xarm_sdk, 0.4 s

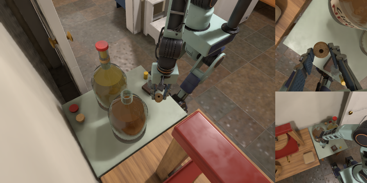R 414 194 137, 2 0 -100, 82 -57 1, 40. Base. Camera 744 484 790, -33 -46 -83, -82 57 1
arm.set_servo_cartesian([414.4, 194.1, 137.5, 179.3, -0.5, 55.2])
arm.set_gripper_position(249)
base.move(0.0, 0.0, 0.0)

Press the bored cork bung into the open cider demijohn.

arm.set_servo_cartesian([422.1, 194.8, 237.8, 178.8, 0.0, 55.3])
arm.set_gripper_position(192)
base.move(-0.1, 0.0, 0.0)
